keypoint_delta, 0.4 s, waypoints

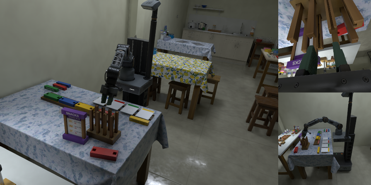R -157 595 1096, -17 93 -31, 87 -1 -49, 34. Base. Camera 839, 3 42 91, 100 -8 0

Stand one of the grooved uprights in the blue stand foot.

R510517489502497489506499499 B500500500
